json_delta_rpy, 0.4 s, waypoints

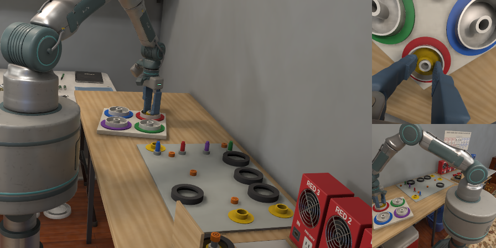R 489 474 47, 0 0 -100, -39 92 0, 38. Base. Camera 40 -1373 676, 30 89 -33, 95 -28 11

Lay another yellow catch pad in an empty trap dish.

{"arm": {"position": {"x": -0.5, "y": -3.5, "z": 39.8}, "rotation": {"roll": 0.1, "pitch": 0.2, "yaw": 0.0}}}
